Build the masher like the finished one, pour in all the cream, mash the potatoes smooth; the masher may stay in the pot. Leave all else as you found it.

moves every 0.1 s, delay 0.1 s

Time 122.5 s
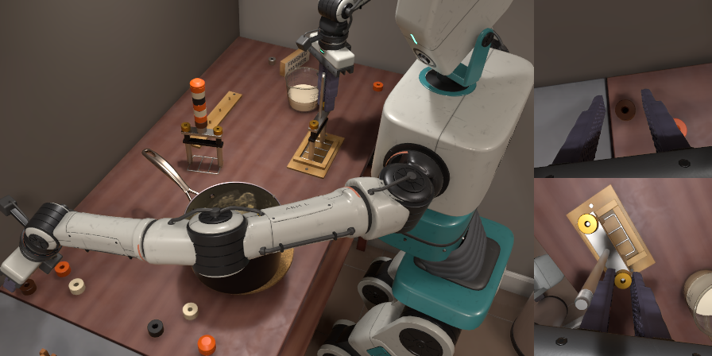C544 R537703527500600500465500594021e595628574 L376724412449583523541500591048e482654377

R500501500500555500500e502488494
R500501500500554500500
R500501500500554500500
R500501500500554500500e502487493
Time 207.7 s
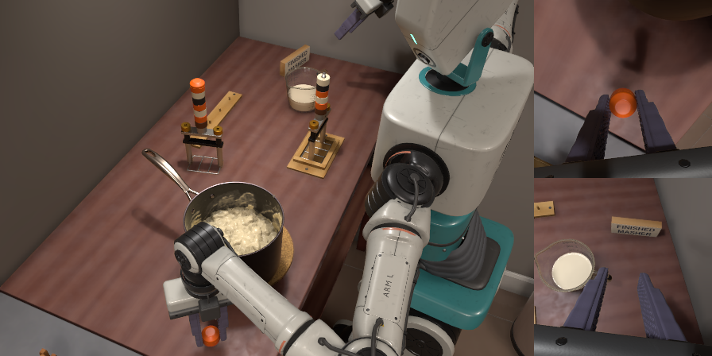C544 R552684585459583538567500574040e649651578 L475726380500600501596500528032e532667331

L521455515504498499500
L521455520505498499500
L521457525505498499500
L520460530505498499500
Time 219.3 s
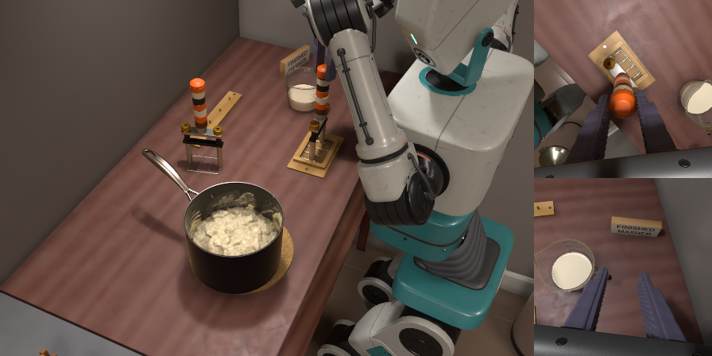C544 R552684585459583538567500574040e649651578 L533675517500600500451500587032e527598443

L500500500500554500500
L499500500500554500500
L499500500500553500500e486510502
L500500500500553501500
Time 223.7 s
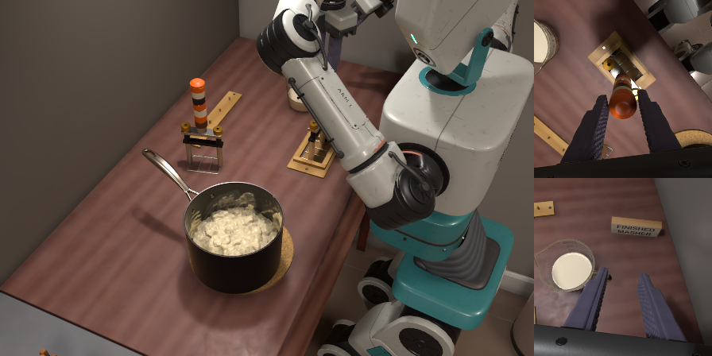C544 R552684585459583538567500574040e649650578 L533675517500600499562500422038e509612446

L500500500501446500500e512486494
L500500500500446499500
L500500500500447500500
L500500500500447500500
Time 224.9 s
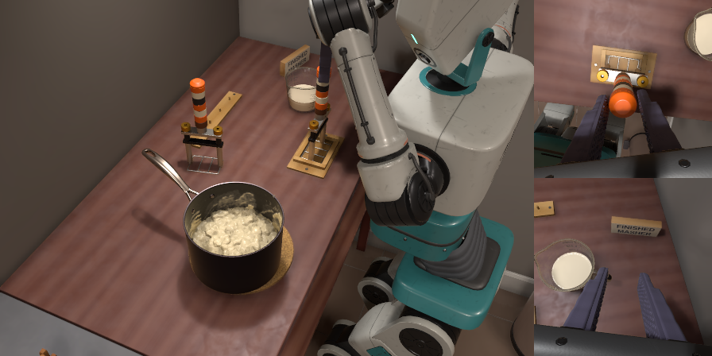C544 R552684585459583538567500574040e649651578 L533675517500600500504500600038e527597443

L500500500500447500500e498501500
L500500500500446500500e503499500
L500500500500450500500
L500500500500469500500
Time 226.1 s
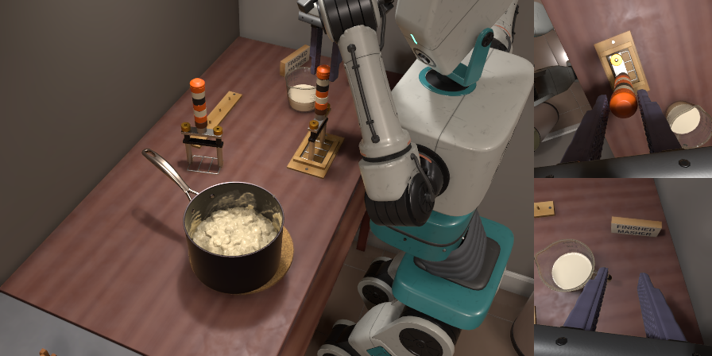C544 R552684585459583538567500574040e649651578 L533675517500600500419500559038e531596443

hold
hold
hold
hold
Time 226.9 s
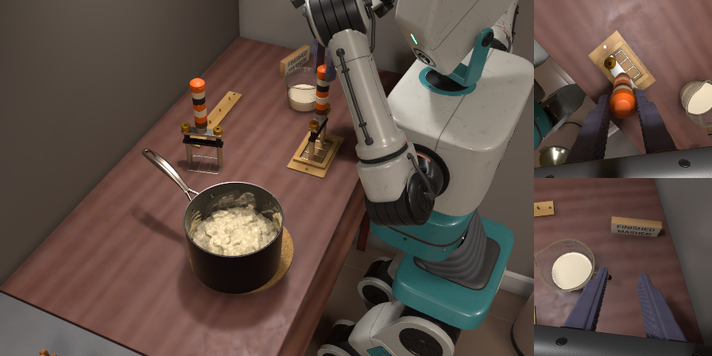C544 R552684585459583538567500574040e649651578 L533675517500600500451500587033e527598443

L500501500500554500500
L500501500500554500500
L500501500500553500500
L500501500500553500500
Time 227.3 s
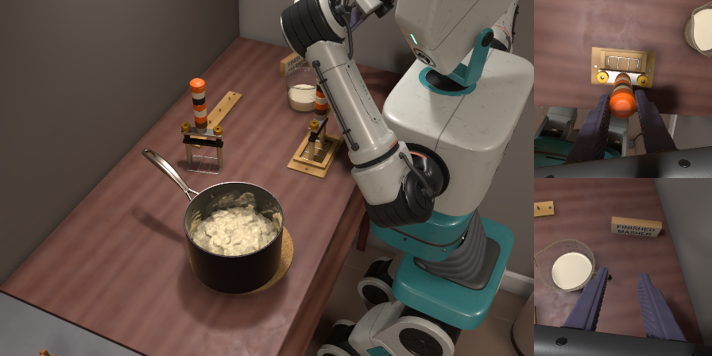C544 R552684585459583538567500574040e649651578 L533675517500600500529500596033e518603444

L500501500500554500500e487511503
L500501500500554500500
L500501500500554500500
L500501500500554500500
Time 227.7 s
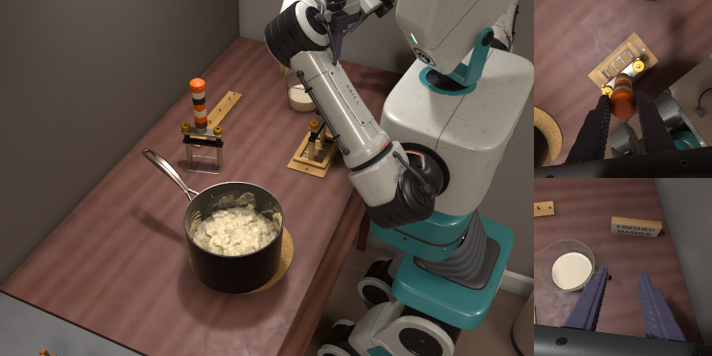C544 R552684585459583538567500574040e649650578 L533675517500600500589500545033e512608445

L500501500500553500500
L500501500500553500500
L500501500500554500500e493511503
L500501500500554500500
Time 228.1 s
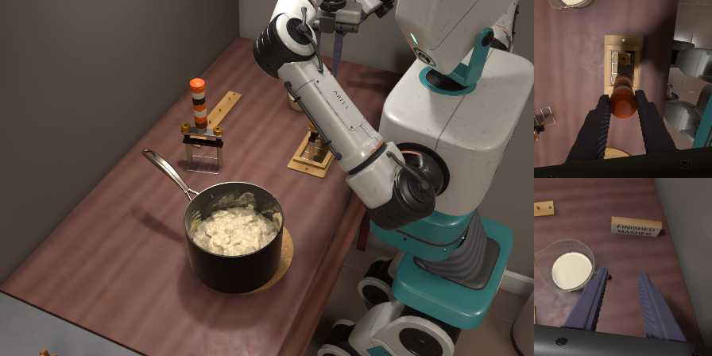C544 R552684585459583538567500574040e649650578 L533675517500600500594500467033e507615447

L500501500500554500500
L500501501500554500500
L500501500500553500500
L500501500501553500500
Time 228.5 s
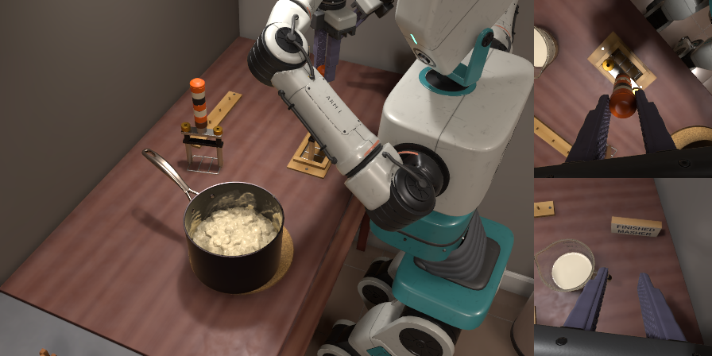C544 R552684585459583538567500574040e649651578 L533675517500600500541500409033e504620449

L500501500500554500500
L500501501500554500500e497509503
L500501500500554500500
L500501500500554500500e499500499
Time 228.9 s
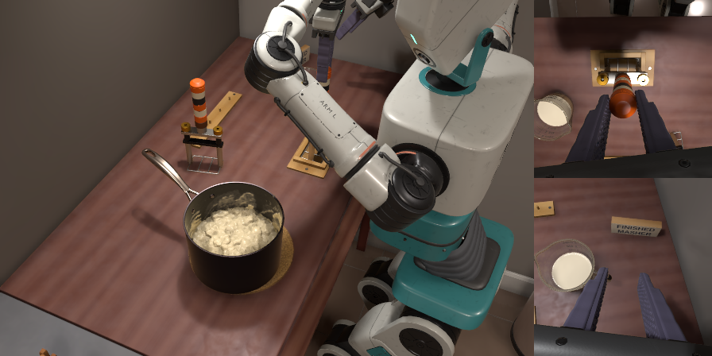C544 R552684585459583538567500574040e649651578 L533675517500600500463500407033e502625451

L500501500500554500500
L501501500500554500500e500497498
L500501500500554500500
L500501500500550500510e498504500
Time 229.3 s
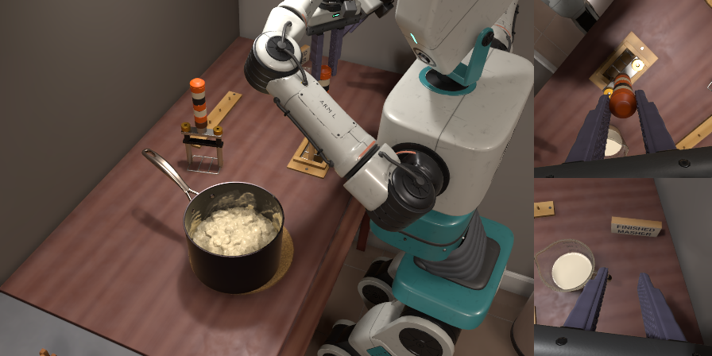C544 R552684585459583538567500574040e649650578 L533675517500600500407500463033e502625451

L500501500500531500506
L500501500500511500500
hold
hold
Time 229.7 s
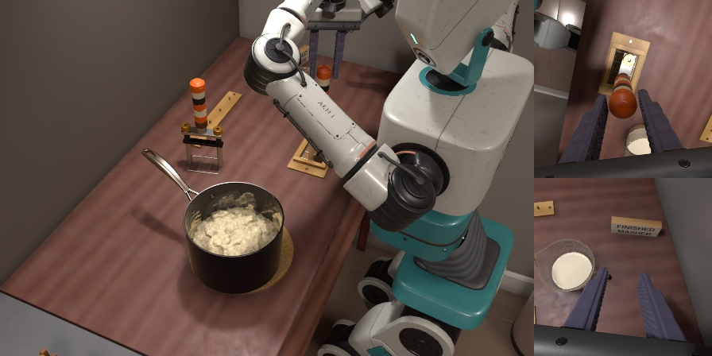C544 R552684585459583538567500574040e649651578 L533675517500600500400500500038e502626451

hold
hold
hold
L500500500500478500500
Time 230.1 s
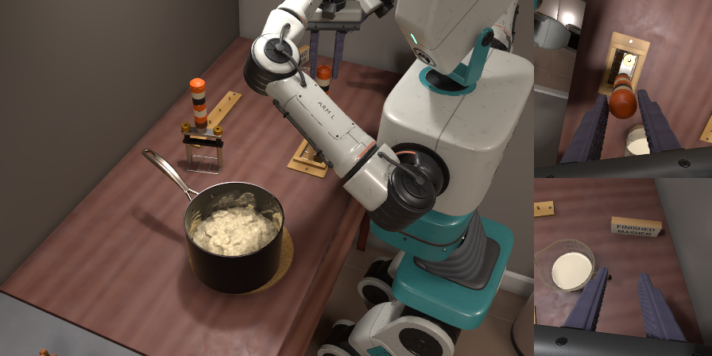C544 R552684585459583538567500574040e649650578 L533675517500600500400500500039e502626451

L500500500500455500500
L500499500500447500500
L500499500500446500500
L500500500500446499500e505487494
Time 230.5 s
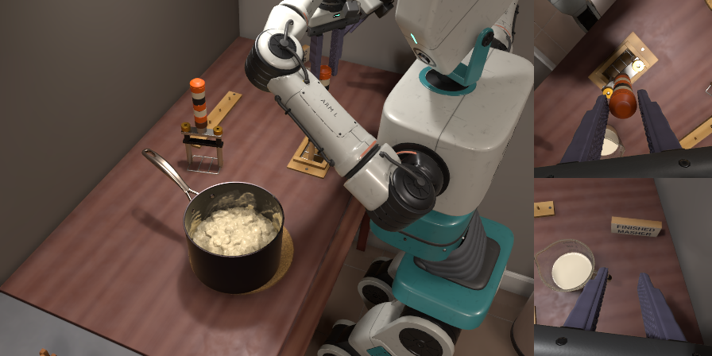C544 R552684585459583538567500574040e649650578 L533675517499600500419499441039e503624450

L500500500501446499500
L500500500500446500500
L500500500500447500500
L500500500500447500500
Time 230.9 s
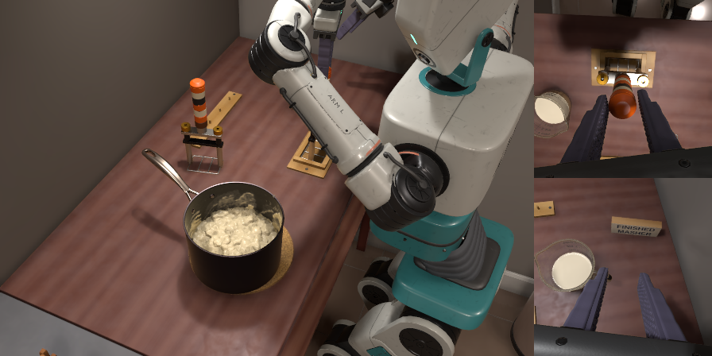C544 R552684585459583538567500574040e649651578 L533675517500600500487500401039e505618448

L500500499500446500500e508486494
L501500500500446500500
L501500500500447500500
L500500500501447499500e510486495
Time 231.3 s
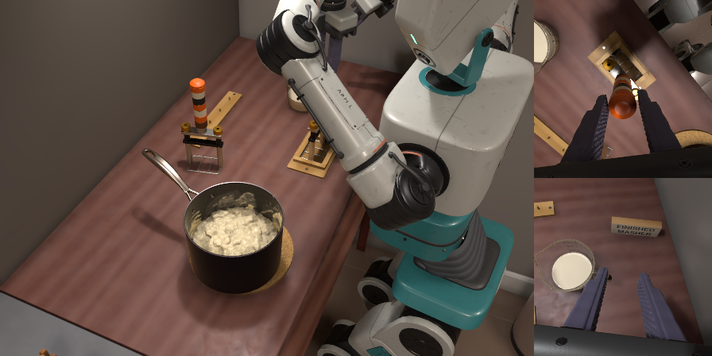C544 R552684585459583538567500574040e649651578 L533675517500600500562500422039e508613447

L500500500501446500500
L500499500500446500500
L500500500500447500500
L500500501500447500500e515487497
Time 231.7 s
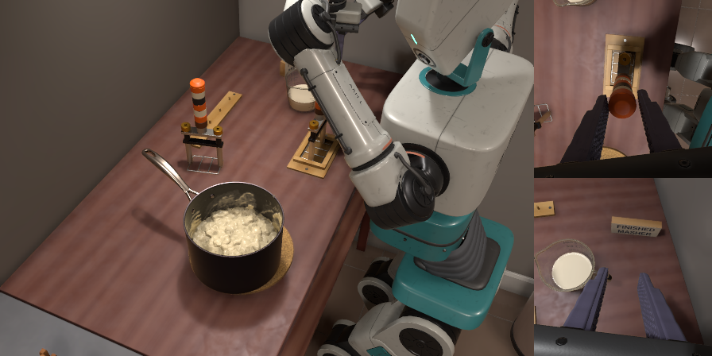C544 R552684585459583538567500574040e649651578 L533675517500600500600500491039e513607445

L500500500500447500500
L500499500500446500500
L500500500500446500500e518488497
L500500500500447500500
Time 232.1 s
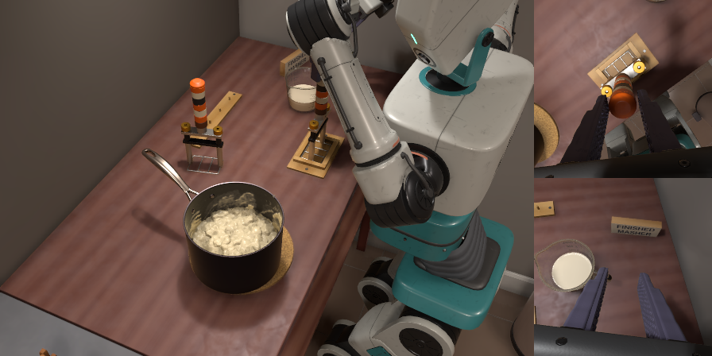C544 R552684585459583538567500574040e649651578 L533675517500600500575500566039e520602444

L501500500500447500500
L500500500500446500500e513493499
L500500500500446500500e506497499
L500500500500447500500e500500499
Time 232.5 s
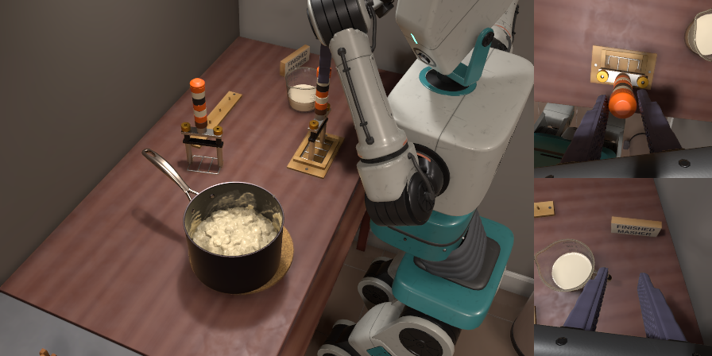C544 R552684585459583538567500574040e649650578 L533675517500600500504500600039e527598443

L500500500500447500500e500500500
L500500500500446500500e501499500
L500500500500450500500
L500500500500469500500
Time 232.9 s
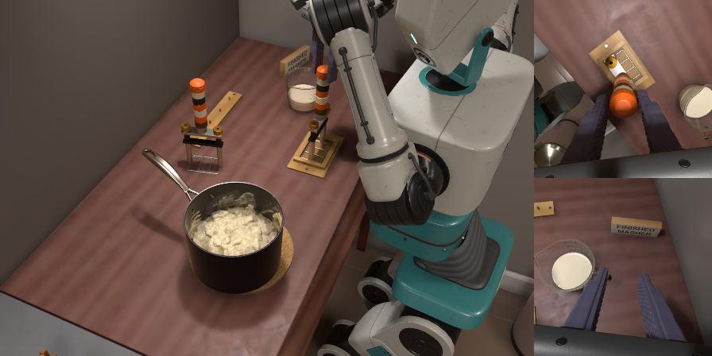C544 R552684585459583538567500574040e649650578 L533675517500600500431500573039e527597443

L500500500500489500500
hold
L500500500500500500461
hold
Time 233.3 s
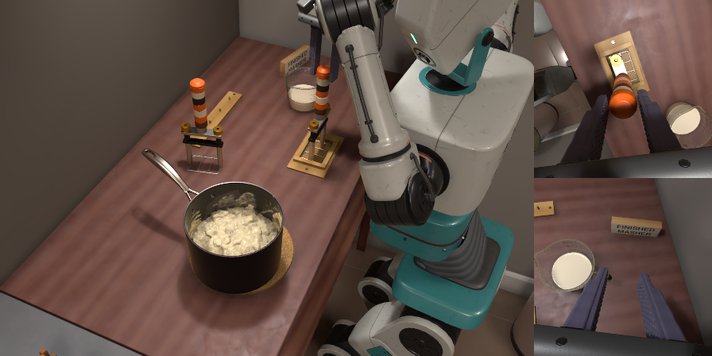C544 R552684585459583538567500574040e649650578 L533675517500600500419500559039e530596443

hold
hold
hold
hold
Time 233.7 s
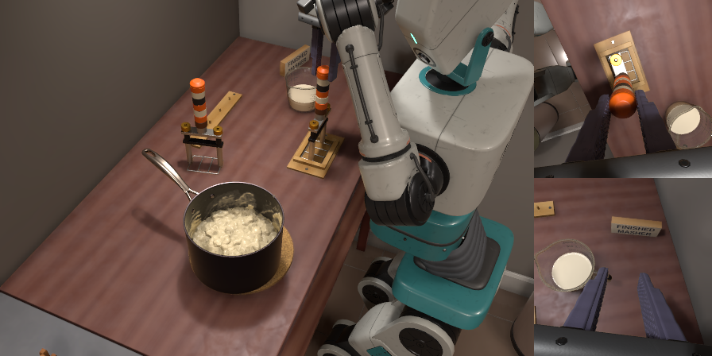C544 R552684585459583538567500574040e649650578 L533675517500600500419500559033e530596443

hold
hold
L500500500500523500500
L500500500500545500500
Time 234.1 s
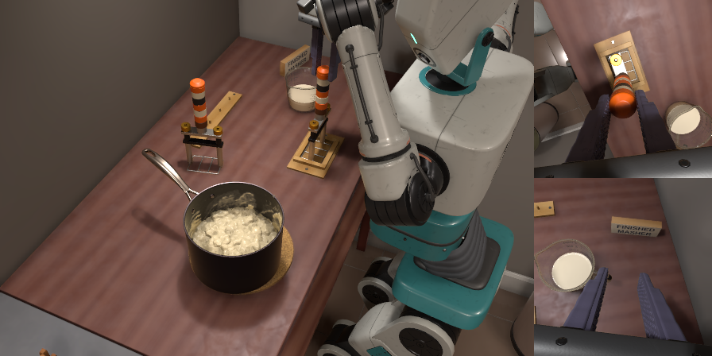C544 R552684585459583538567500574040e649650578 L533675517500600500421500562033e530596443

L500500500500553500500
L500500500500553500500
L500500500500554500500
L500500500500554500500
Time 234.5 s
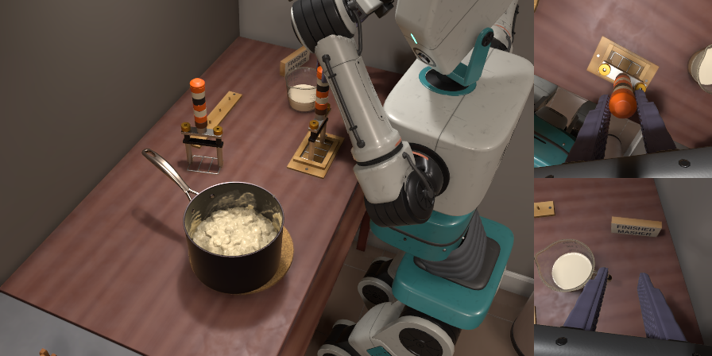C544 R552684585459583538567500574040e649650578 L533675517500600500479500598033e521600443

L500500500500553500500
L500500500500553500500e487512502
L500500500500554500500
L500500500500554500500
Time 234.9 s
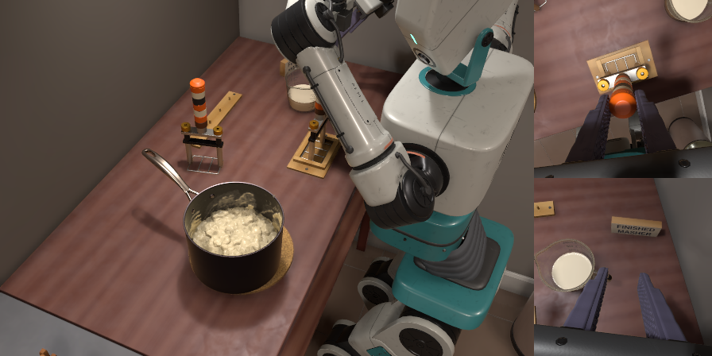C544 R552684585459583538567500574040e649651578 L533675517500600500564500577033e514606444

L500500500500554500500
L500500500500554500500
L500500500500553500500e491511504
L500500500500553500500
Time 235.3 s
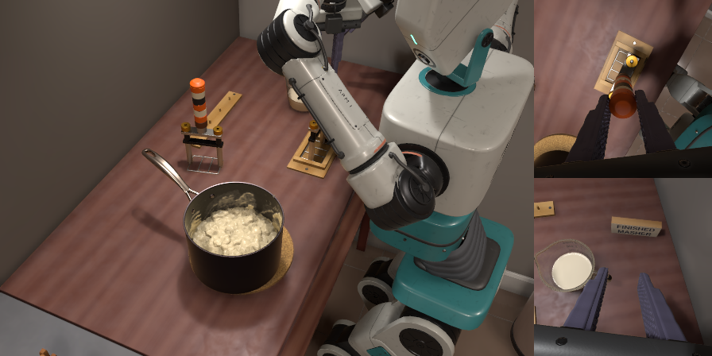C544 R552684585459583538567500574040e649651578 L533675517500600500599500516033e509612446

L500500500500554500500
L500500500500554500500
L500500500500554500500
L500500500500554500500
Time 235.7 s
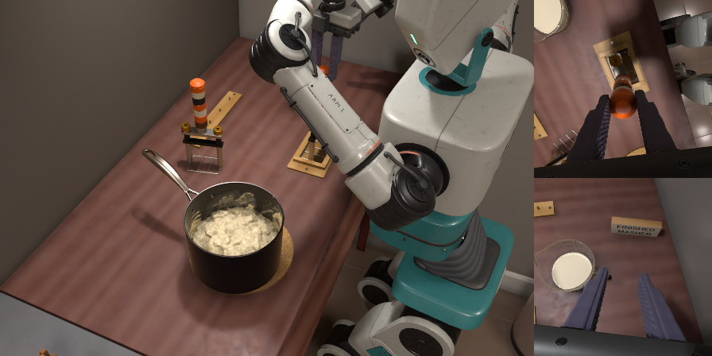C544 R552684585459583538567500574040e649651578 L533676517500600500574500432033e505618448

L500500500500553500500e496509503
L500501500500553500500
L500501500500554500500
L500501500500554500500
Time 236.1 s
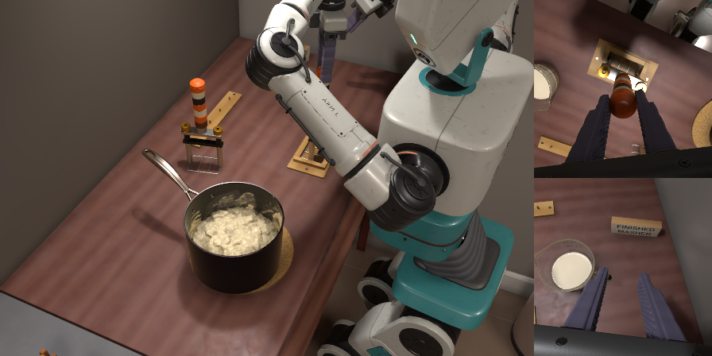C544 R552684585459583538567500574040e649651578 L533676517500600500502500400033e503623450

L500501500500554500500e497507502
L500501500501554500500e499499499
L500501500501554500500
L501501500500554500500e501498499
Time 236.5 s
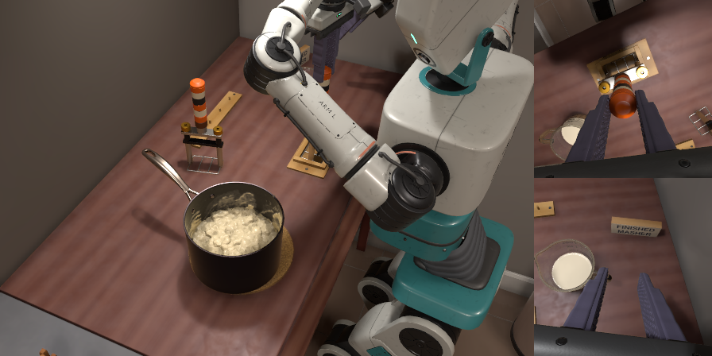C544 R552684585459583538567500574040e649650578 L533676517500600500437500423033e502625451

L501501500500554500500
L500501500500550500510
L500501500500531500506
L500501500500511500500
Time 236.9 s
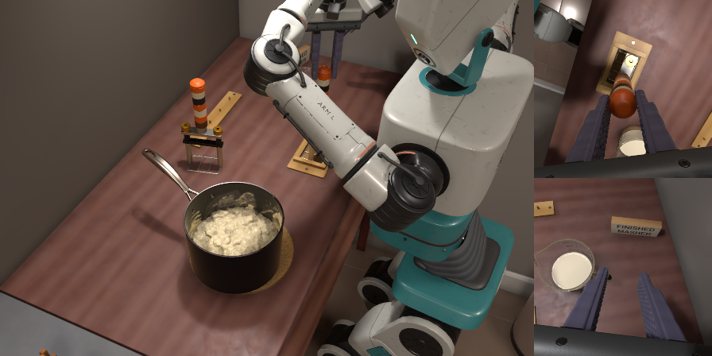C544 R552684585459583538567500574040e649651578 L533676517500600500400500496033e502627452

hold
hold
hold
hold
